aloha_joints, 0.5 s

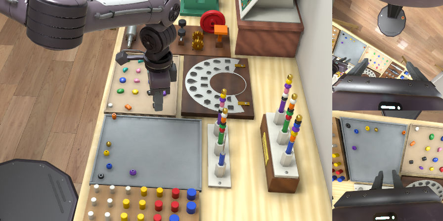R joints 95 67 -114 97 -70 -1 138, 450 -380 120, 0 0 -100, 31 95 0, 25. L joints 155 7 -109 116 -46 53 -150, 304 -52 413, 0 0 -100, 0 100 0, 110. Torso joints 855. Base. Camera 85 -1170 922, 32 65 -69, 90 -43 2
[2.712, 0.120, -1.897, 2.018, -0.803, 0.928, -2.623, 1.00, 1.651, 1.171, -1.991, 1.695, -1.219, -0.016, 2.401, 0.23, 0.855, 0.000, 0.000, 0.000]

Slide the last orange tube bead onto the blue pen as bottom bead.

[2.711, 0.119, -1.897, 2.017, -0.803, 0.928, -2.624, 1.00, 1.576, 1.168, -2.023, 1.899, -1.140, -0.143, 2.233, 0.23, 0.855, 0.000, 0.000, 0.000]
